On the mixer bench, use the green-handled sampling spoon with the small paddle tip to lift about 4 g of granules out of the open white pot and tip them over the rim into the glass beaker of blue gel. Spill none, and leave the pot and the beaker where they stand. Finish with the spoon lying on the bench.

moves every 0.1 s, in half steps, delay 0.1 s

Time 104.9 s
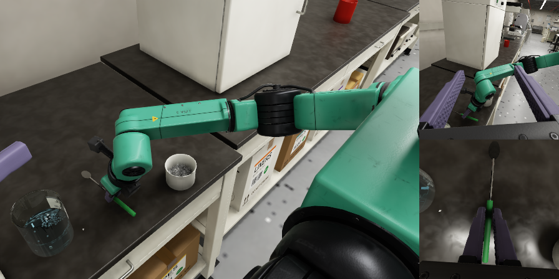C542 R452658363466590528563500578012e540586366 L452551301536507593592480466080e483592226

R504518499
R504510499
hold
R502500500500500500516
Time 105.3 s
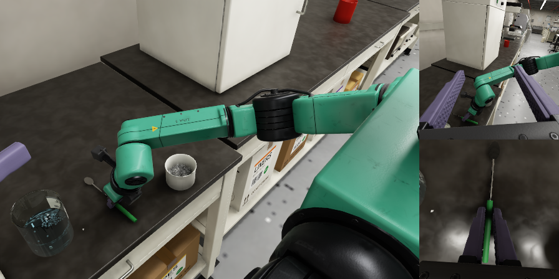C542 R452661363466590527563500578012e540587365 L452551301536507593592480466080e483592226

R502500500
hold
hold
hold
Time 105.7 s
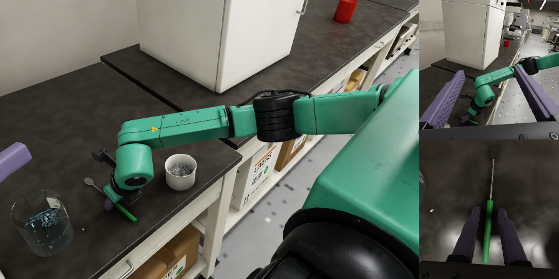C542 R452662363466590527563500578028e540587364 L452551301536507593592480466080e483592226

R506492499
R509482496500500502507
R515466491
R517450488500500500513
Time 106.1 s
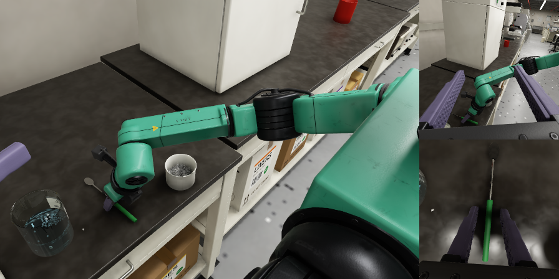C542 R452660363466590527563500578035e541586366 L452551301536507593592480466080e483592226

R522434485
R525422481500502500512
R525420483
R522428485500500498504
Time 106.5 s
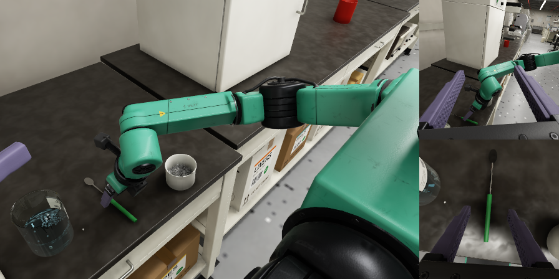C542 R456647359465590527563501578060e544583372 L452551301536507593592480466080e483592226

R517448490
R512468493
R507484498
hold
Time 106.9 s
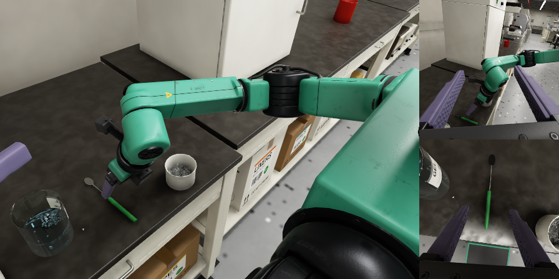C542 R460635357466590527563500578064e544579375 L452551301536507593592480466080e483592226

hold
R502498499
hold
hold
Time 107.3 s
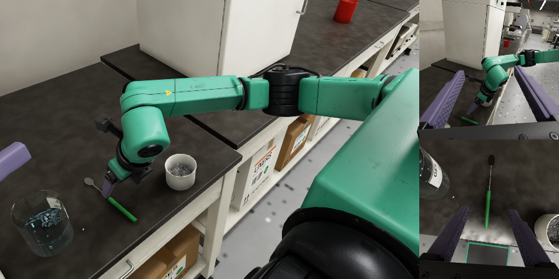C542 R460635357466590527563500578064e544579375 L452551301536507593592480466080e483592226

hold
hold
hold
hold
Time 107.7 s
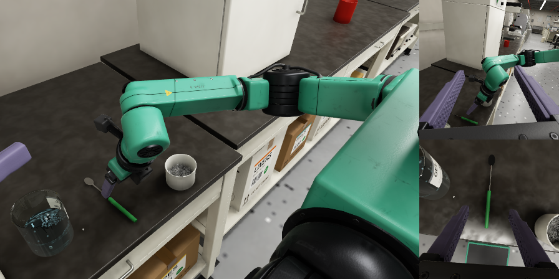C542 R460635357466590528563500578064e544579375 L452551301536507593592480466080e483592226

hold
hold
hold
hold
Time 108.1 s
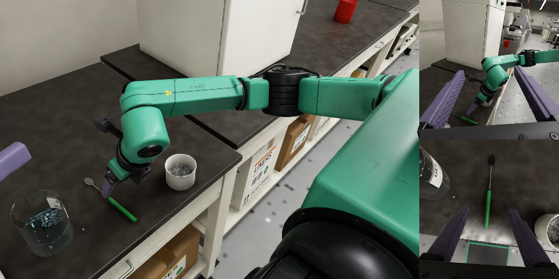C542 R460635357466590528563500578064e544579375 L452551301536507593592480466080e483592226

hold
hold
hold
hold
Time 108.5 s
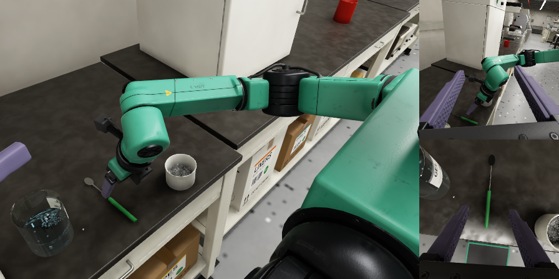C542 R460635357466590528563500578064e544579375 L452551301536507593592480466080e483592226

done
